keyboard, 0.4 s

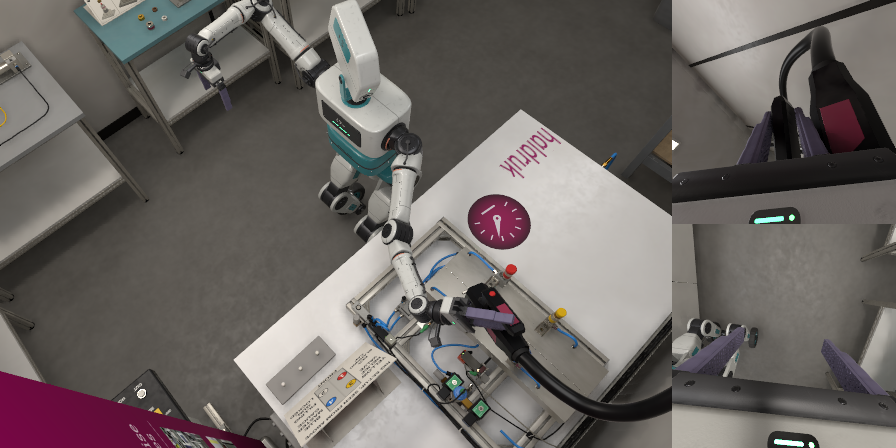R -535 1476 1272, 0 100 0, -67 0 74, 128. L 363 1246 325, 78 -54 -31, 51 84 -19, 36. Base. Camera 1740, -5 90 44, 100 6 0

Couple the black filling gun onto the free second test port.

L> f7 x36
